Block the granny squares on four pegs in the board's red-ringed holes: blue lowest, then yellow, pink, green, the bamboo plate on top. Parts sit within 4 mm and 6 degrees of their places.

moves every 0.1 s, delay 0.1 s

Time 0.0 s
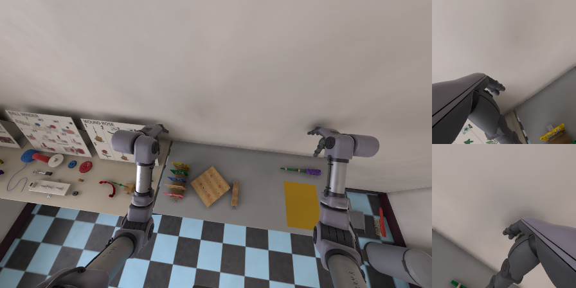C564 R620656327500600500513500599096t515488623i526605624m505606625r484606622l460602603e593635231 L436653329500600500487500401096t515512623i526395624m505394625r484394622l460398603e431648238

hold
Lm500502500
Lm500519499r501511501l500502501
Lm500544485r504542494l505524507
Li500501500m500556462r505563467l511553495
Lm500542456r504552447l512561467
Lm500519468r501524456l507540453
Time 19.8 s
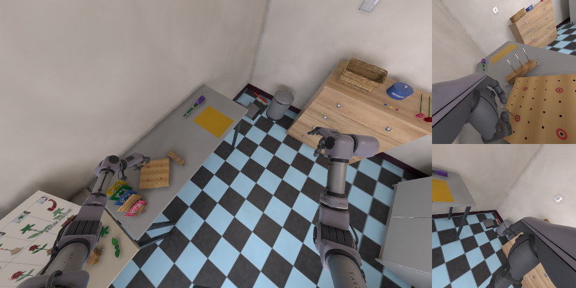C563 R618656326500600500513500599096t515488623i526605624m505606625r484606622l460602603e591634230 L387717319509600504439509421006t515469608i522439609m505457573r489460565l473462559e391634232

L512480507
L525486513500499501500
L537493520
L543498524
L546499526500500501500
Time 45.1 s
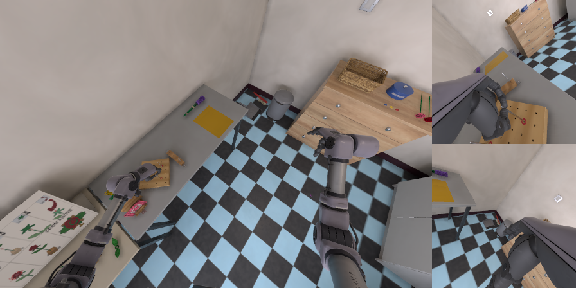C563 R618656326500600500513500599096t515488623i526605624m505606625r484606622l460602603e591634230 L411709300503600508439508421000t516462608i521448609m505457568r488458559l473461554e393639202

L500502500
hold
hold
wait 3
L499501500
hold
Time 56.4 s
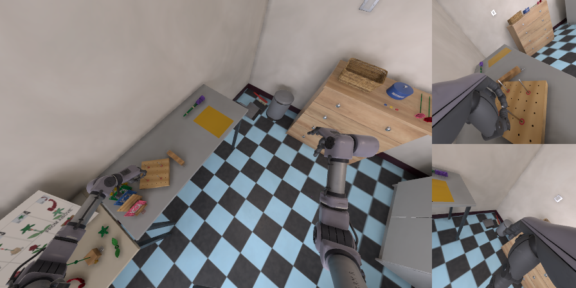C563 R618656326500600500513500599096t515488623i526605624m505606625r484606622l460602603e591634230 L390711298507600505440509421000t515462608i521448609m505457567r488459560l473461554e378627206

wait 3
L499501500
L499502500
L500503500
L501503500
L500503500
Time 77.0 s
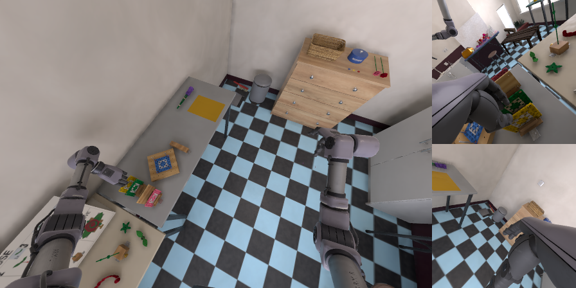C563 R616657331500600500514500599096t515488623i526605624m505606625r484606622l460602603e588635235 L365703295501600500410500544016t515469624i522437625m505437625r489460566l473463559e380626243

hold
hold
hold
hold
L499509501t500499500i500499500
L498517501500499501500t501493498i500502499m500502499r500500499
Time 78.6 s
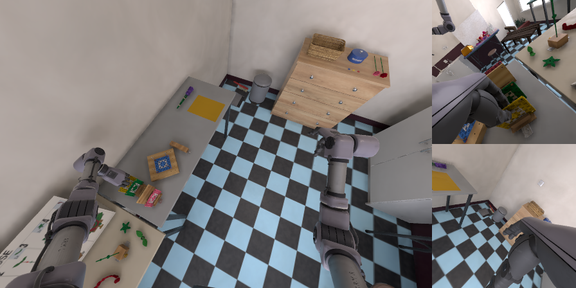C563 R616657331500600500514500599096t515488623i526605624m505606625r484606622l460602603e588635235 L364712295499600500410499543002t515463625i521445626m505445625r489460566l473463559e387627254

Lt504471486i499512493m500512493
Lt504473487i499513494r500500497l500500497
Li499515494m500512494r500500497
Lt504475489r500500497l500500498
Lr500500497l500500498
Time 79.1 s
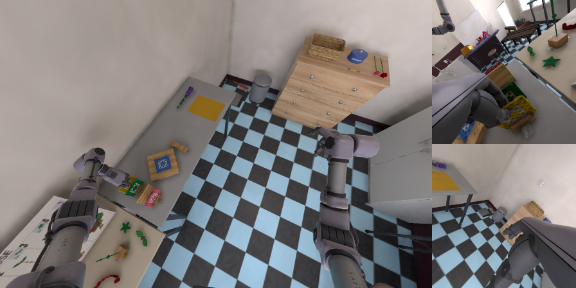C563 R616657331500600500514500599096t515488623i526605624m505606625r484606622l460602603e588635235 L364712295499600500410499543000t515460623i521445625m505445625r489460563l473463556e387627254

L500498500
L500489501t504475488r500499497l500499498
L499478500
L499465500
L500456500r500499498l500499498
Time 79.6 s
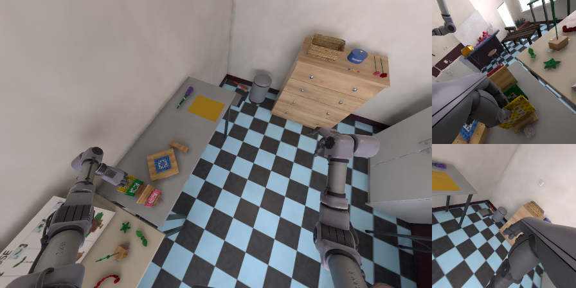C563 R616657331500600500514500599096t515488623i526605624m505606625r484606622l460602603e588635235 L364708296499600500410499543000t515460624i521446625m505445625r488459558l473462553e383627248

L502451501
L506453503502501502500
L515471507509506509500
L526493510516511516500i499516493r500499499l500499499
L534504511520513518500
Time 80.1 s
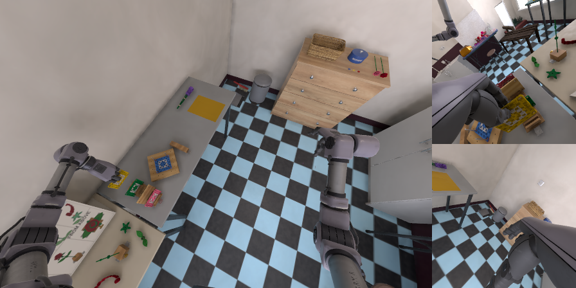C563 R615657331500600500514500599096t515488623i526605624m505606625r484606622l460602603e588635235 L366686297492599506412490546000t515459624i521445626m505445625r488458556l472461551e368617233

L536507513521514520500
L534508514521514520500
L534509515521513520500
L532511515522513521500
L532512514521513521500
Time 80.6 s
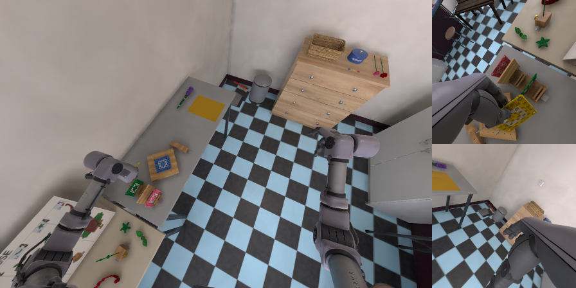C563 R616657331500600500514500599096t515488623i526605624m505606625r484606622l460602603e588635235 L383689306465581546437443553000t515459624i521445626m505445625r488457555l472460551e379632220

L532514514521513522500
L532515515521513522500
L531516514521514522500
L529516514520513522500
L528518513520513522500
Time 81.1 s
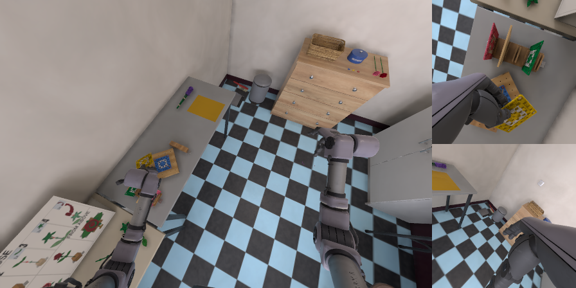C563 R616657331500600500514500599096t515488623i526605624m505606625r484606622l460602603e588635235 L399694315457541580476409533000t515459624i521445626m505445625r488457555l472460551e418651208

L526516512517512519500
L519516508512509512500
L511514505506505506500
L503509502
hold
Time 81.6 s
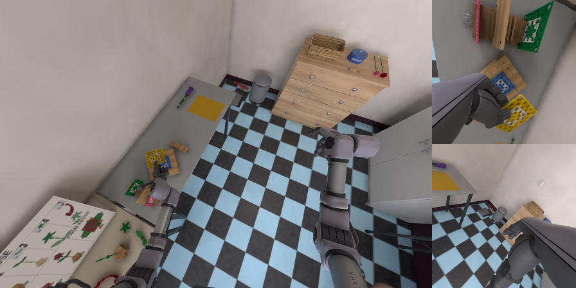C563 R616657331500600500514500599096t515488623i526605624m505606625r484606622l460602603e588635235 L410700321465507593506401510000t515459624i521445626m505445625r488457555l472460551e434653203

hold
hold
hold
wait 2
L500515499498500495500
L500527498495500491500
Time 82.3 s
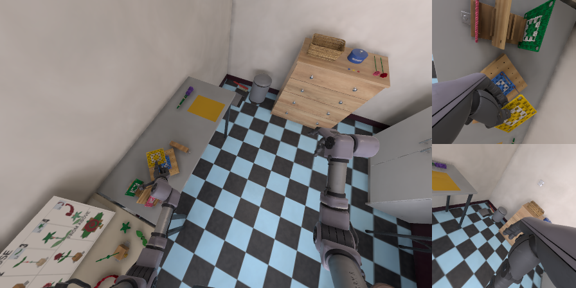C563 R616657331500600500514500599096t515488623i526605624m505606625r484606622l460602603e588635235 L411701321465508593505401510000t515459624i521445626m505445625r488457555l472460551e434653203

L500523498496500494500
L501514499
L501509499
L500506500
L499503502
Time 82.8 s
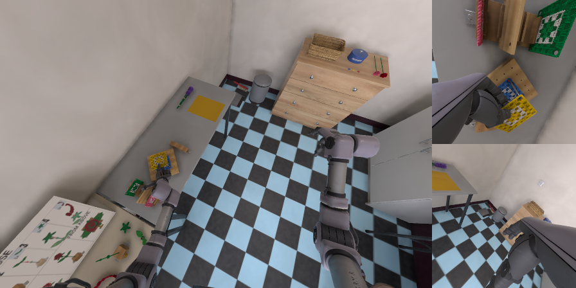C563 R616657331500600500514500599096t515488623i526605624m505606625r484606622l460602603e588635235 L411711320466514593498401515000t515459624i521445626m505445625r488457555l472460551e433653206

L499502502
L500504501t504476489i499517492m500511495
L500505500
L500507500
L500508500
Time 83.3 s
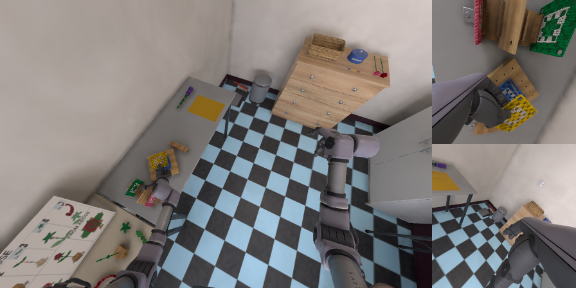C563 R616657331500600500514500599096t515488623i526605624m505606625r484606622l460602603e588635235 L411713321466514593498401514000t515460624i521446625m505445625r488457555l472460551e433653207

L500505500
hold
hold
hold
L500505500496500498500
L499509500493500497500
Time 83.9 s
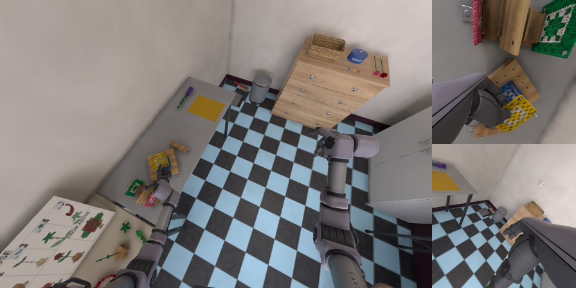C563 R616657331500600500514500599096t515488623i526605624m505606625r484606622l460602603e588635235 L411715321466514593498401515000t515460624i521446625m505445625r488457555l472460551e433653208

L499510502491500497500
L499510501490500497500t503481493i499513495m500509496
L500506501489500496500t501494498i500504499m500503499
L500503500487499495500t500500499i500499500m500499500
L500502501484499494500t500500499
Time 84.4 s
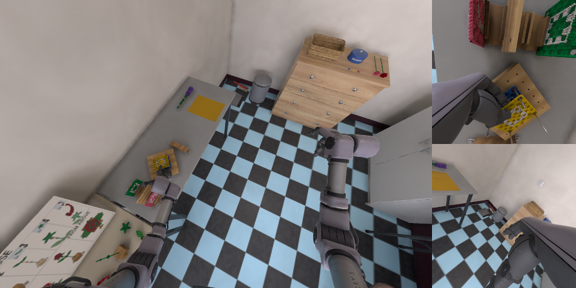C563 R616657331500600500514500599096t515488623i526605624m505606625r484606622l460602603e588635235 L410721321467533588492406533001t515461624i521445626m505445626r488457555l472460551e433654213

L500503501481500493500t500499500i500501500m500501500
L500501502480500492500t500499500i500501500m500501500
L500500502480500492500t500501500i500499499m500499499
L500500501482500493500t500505500i501494499m500495499r500500501l500500501
L500500499486500495500t500508500i501492499m500493499r500501505l500501504
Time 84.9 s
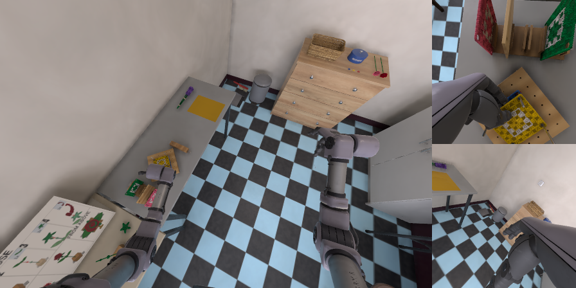C563 R616657331500600500514500599096t515488623i526605624m505606625r484606622l460602603e588635235 L411722320474565572481424562005t515463624i521443626m505443626r488457555l472460551e430653225

L501501496492500497500t500508500m500494499r500501506l501502506
L502501495t500503500i500498500m500498500r500501505l501502506
L502501493r500501505l500501504
L503500491r500501504l500500503
L505496487i500501500r500501504l500500502
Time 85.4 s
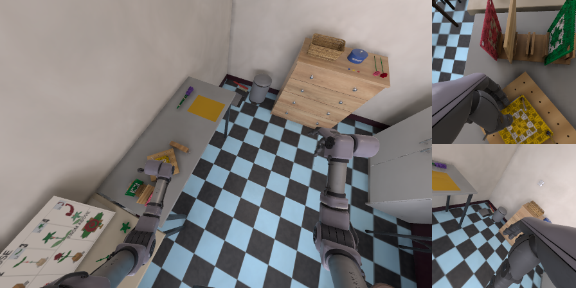C563 R616657331500600500514500599096t515488623i526605624m505606625r484606622l460602603e588635235 L411723318477572565478431569018t515470624i522437625m505437625r488459562l473462557e429652229

L506491484r500501502
L505482483499499499500
L503473482498497498500
L499464479494491494500
L495462475489485490500
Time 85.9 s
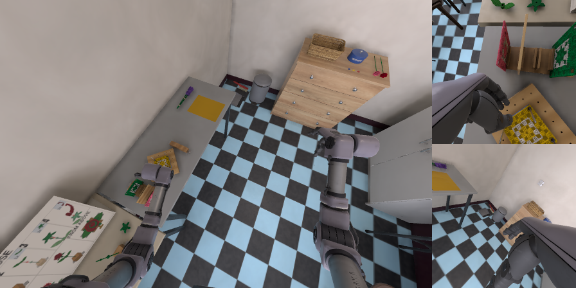C563 R616657331500600500514500599096t515488623i526605624m505606625r484606622l460602603e588635235 L414714309476574563474433570016t515469624i522437625m505437625r489460566l473462559e428653220

L490469473486482488500
L490480472485481487500
L490488471485480485500
L490492472484479484500
L489496472483479484500
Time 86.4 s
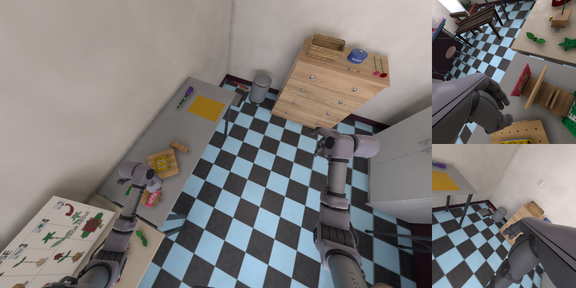C563 R616657331500600500514500599096t515488623i526605624m505606625r484606622l460602603e588635235 L410702293479592534438461568016t515469624i522437625m505437625r489460566l473462559e408649217

L489499470483478484500
L489500470484479484500
L490501475486481486500
L493505484491487491500
L496509491495493495500
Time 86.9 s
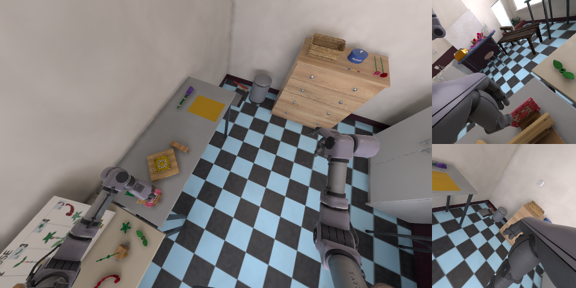C563 R616657331500600500514500599096t515488623i526605624m505606625r484606622l460602603e588635235 L406702278496600504413494549016t515469624i522437625m505437625r489460566l473462559e381633214

L499507496
hold
hold
hold
L500501500
hold
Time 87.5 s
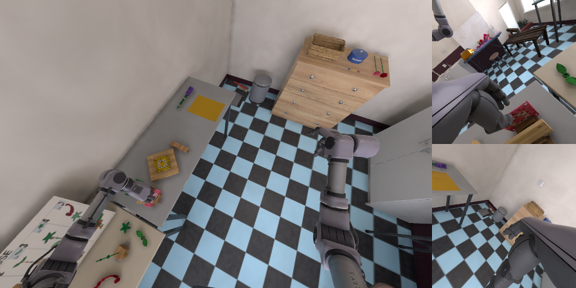C563 R616657331500600500514500599096t515488623i526605624m505606625r484606622l460602603e588635235 L405704276500600500410500544016t515469624i522437625m505437625r489460566l473462559e379632213

hold
hold
hold
L500508501m500501500
L500516501t501497500i500501500
L501518501500499500500t501488497i500505499m500505498r500500498l500500498
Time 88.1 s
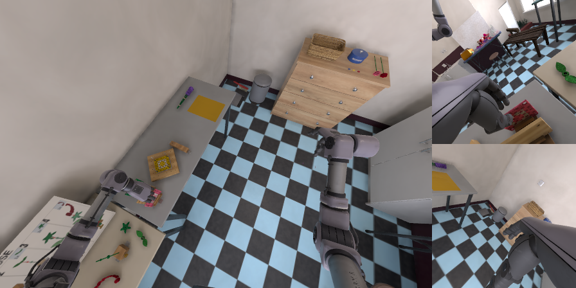C563 R616657331500600500514500599096t515488623i526605624m505606625r484606622l460602603e588635235 L405707276500600500410500544016t515469624i522438625m505438625r489460566l473462559e381633214

L500515501t500499500i500502500m500502500r500500501l500500501
L499508500t500498501i500504501m500504501r500500501l500500501
Ll500500501
L500500500t500498501i500505500m500504500
Lt500496500i499507499m500506499
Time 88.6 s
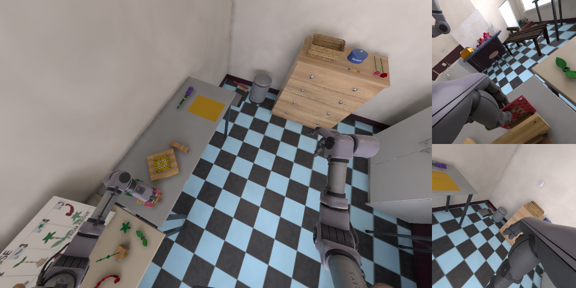C563 R616657331500600500514500599096t515488623i526605624m505606625r484606622l460602603e588635235 L405712276500600500410500543007t515464624i521442626m505443626r489460566l473462560e385637215

Lt500495500i499507500m500506500
Lt500499500i500502500m500503500
Lt501488496i500505497m500504497r500500498l500500499
Lt502478490i499510494m500508494r500500497l500500497
Lt504471486i499514492m500512492
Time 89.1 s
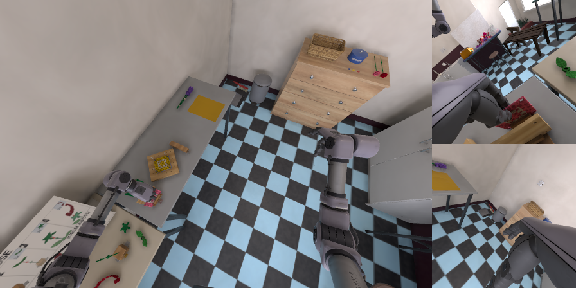C563 R616657331500600500514500599096t515488623i526605624m505606625r484606622l460602603e588635235 L405712276500600500410500543001t515462625i521446626m505446625r489460565l473462559e385637215

L500498500r500500497
L500490500t504474488m500513493r500500497l500500498
L499479500l500500498
L499468500r500500497l500500498
L499461500l500500498
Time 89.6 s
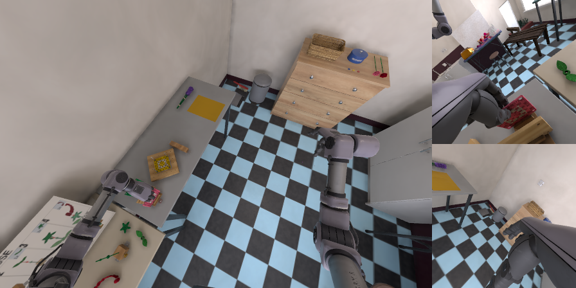C563 R616657331500600500514500599096t515488623i526605624m505606625r484606622l460602603e588635235 L405706276500600500410500543000t515460624i521446625m505446625r489460561l473462555e382634214

L499455500500500500500i499515493r500499497l500499498
L500453501501501501500
L502461507505504505500
L505473514510507510500r500499498l500499498
L507486519515509514500
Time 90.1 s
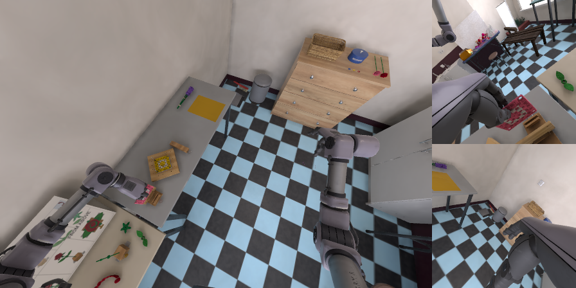C563 R616657331500600500514500599096t515488623i526605624m505606625r484606622l460602603e588635235 L405684278494600506412492546000t515460624i521446625m505446625r488459558l473461553e365615215

L506495523518511517500
L506499526520512520500r500499499l500499499
L507501526520512521500
L506503525520512520500
L505507525519512520500
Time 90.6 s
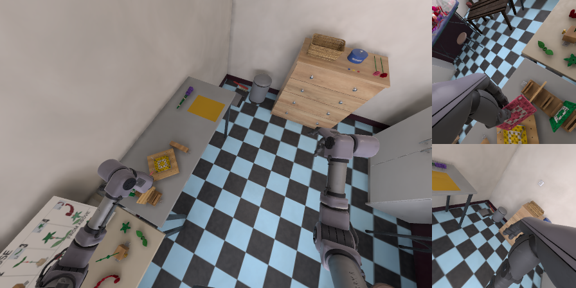C563 R616657331500600500514500599096t515488623i526605624m505606625r484606622l460602603e588635235 L407681292469585542432449552000t515460624i521446625m505446625r488457556l472460551e385637212

L504511524519512521500
L506515524520512522500
L505519524519512522500
L504523525519513522500
L504525526520513521500
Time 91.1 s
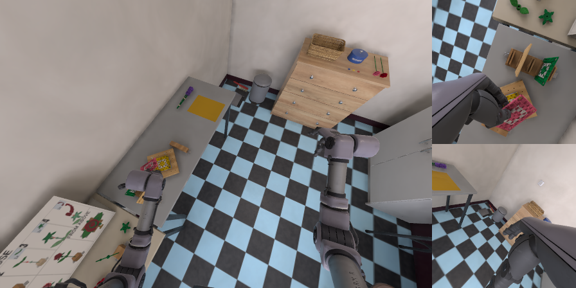C563 R616657331500600500514500599096t515488623i526605624m505606625r484606622l460602603e588635235 L409687307456550575467414539000t515460624i521446625m505446625r488457556l472460551e424652206

L503526524520513521500
L503526522518512520500
L504523518515511516500
L504519512510508510500
L502516506
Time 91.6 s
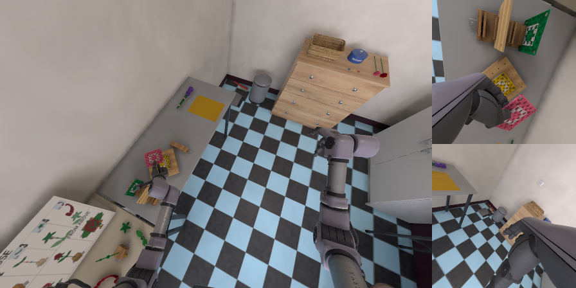C563 R616657331500600500514500599096t515488623i526605624m505606625r484606622l460602603e588635235 L410697320463510593504401512000t515460624i521446625m505446625r488457556l472460551e435653202

L501510502501502501500
hold
hold
hold
hold
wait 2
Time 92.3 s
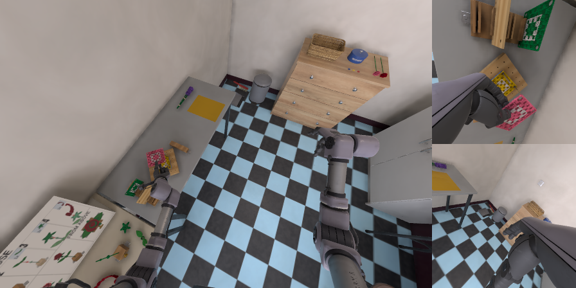C563 R616657331500600500514500599096t515488623i526605624m505606625r484606622l460602603e588635235 L411700321466507594506401510000t515460624i521446625m505446625r488457556l472460551e434653203

L500516498500501496500
L500530497499501494500
L500526498499501495500
L501514500
L501507500
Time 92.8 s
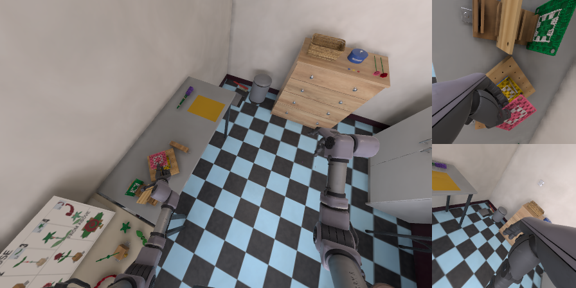C563 R616657331500600500514500599096t515488623i526605624m505606625r484606622l460602603e588635235 L411710320467510594500401510000t515460624i521446625m505446625r488457555l472460551e433653205

L500506499
L499504501
L499503502
L500504501
L500505500
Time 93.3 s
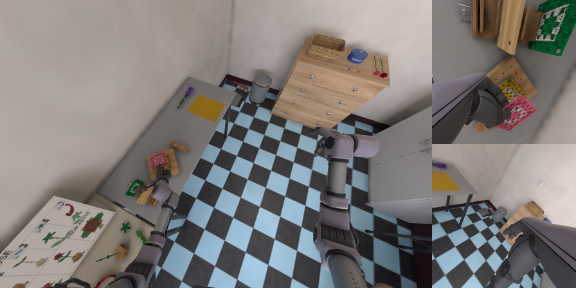C563 R616657331500600500514500599096t515488623i526605624m505606625r484606622l460602603e588635235 L411712321467510594499401510000t515460624i521446625m505446625r488457555l472460551e432653206

L500507500
L500508500
hold
L500502500
hold
